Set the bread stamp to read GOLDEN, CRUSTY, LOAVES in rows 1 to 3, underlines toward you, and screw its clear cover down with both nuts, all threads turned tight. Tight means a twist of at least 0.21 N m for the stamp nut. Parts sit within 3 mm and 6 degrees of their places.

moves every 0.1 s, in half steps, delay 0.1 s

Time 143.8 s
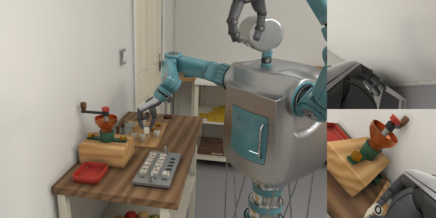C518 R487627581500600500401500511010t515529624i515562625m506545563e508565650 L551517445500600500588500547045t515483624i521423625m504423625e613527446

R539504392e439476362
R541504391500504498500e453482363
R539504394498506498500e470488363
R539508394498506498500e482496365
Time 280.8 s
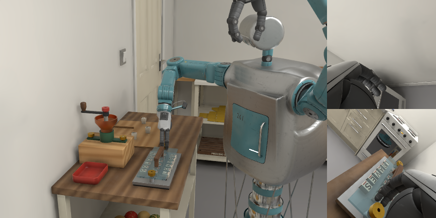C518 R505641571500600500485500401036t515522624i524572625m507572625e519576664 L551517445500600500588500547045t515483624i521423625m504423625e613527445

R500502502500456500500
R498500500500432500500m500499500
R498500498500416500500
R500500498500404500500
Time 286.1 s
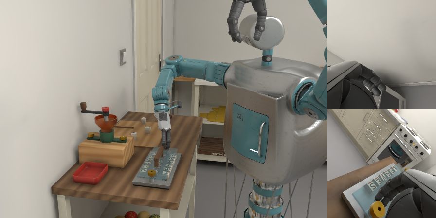C518 R505642571500600501518501402035t515522624i524572626m506571625e516574660 L551517446500600500588500547045t515483624i521423625m504423625e613527445

R500500498500400500500
R500498498500390498500
R502498498500386498500
R502500498500386500500
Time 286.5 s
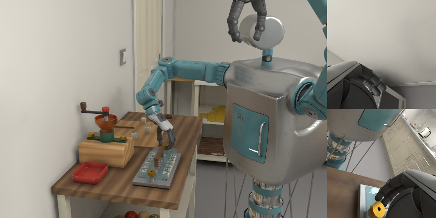C518 R505641571500600500587500451035t515522624i524572626m506571625e505575646 L551517445500600500588500547045t515483624i521423625m504423625e613527445

R500502498500386500500e456498405
R500500500500386500500
R500500500500386502500e473492410
R500500500500386502500e480484414
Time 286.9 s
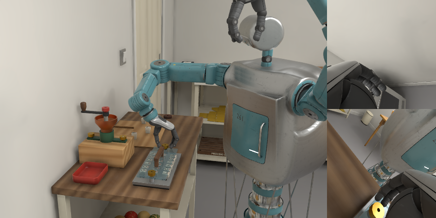C518 R505641571501600500598499521035t515522624i524572626m506571625e498575627 L551517445500600500588500547045t515483624i521423625m504423625e613527445

R500500500500386502500
R500502500500388502500e492486434
R500502500500388500500t500503500i500498500m500498500
R500500500500386500500t500506500i500494500m500495500e498476453
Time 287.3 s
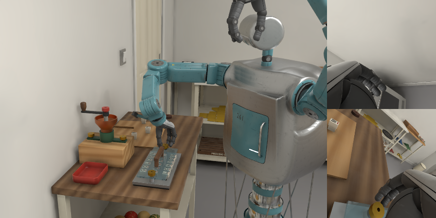C518 R505641571500600500551500586034t515522624i524572626m506571625e496572613 L551517445500600500588500547045t515483624i521423625m504423625e613527445

R502500500500390500500t500506500m500495500e501464463
R500498500500420500500t500505500i500494500m500495500
R500498502500458500500t500505500i500494500m500495500
Rt500500499i500496500m500495500
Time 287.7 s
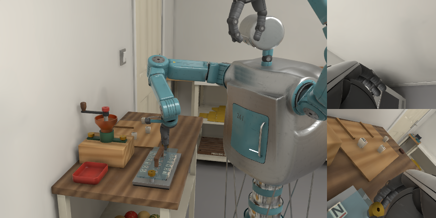C518 R505641571500600500495500600023t515528625i524565626m506565626e496567608 L551517445500600500588500547045t515483624i521423625m504423625e613527445

R500502500500504500500i500500499m500494500
R500502500500542500500t500506499i500496499m500498499
R500500498500584500500t501518496i499491498m500495497e499508515
R500500498500608500500t503524493i498488497m499491495
